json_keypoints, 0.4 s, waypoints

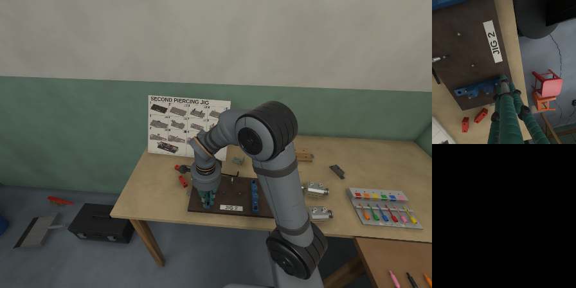R 430 246 51, 1 0 -100, -88 -48 -1, 17. Base. Camera 24 177 710, 75 7 -66, 9 -100 0
{"arm": {"points": [429.1, 246.2, 171.4, 445.9, 254.9, 51.5, 413.8, 237.4, 51.3]}, "base": [0.0, 0.0, 0.000]}

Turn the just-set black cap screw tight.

{"arm": {"points": [429.2, 246.7, 169.4, 434.4, 263.9, 49.3, 425.3, 228.5, 49.4]}, "base": [-0.2, 0.0, 0.000]}
